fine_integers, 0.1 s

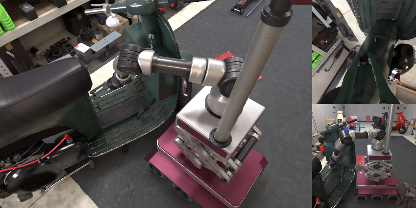R 705 262 525, 59 48 -65, -80 28 -53, 22. Camera -135 646 1613, 39 -44 -81, -75 -66 0
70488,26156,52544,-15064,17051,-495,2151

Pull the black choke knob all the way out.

69735,24587,52378,-15084,17056,-473,0
